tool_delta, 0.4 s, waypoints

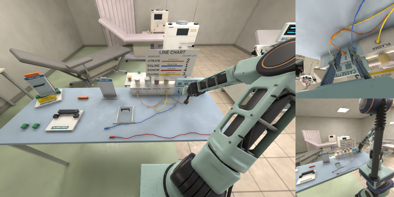R 318 573 612, 14 76 63, -98 0 22, 30. Base. Camera 675, 0 71 70, 100 0 0

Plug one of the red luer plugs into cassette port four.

R563431435532496538500 B500500500
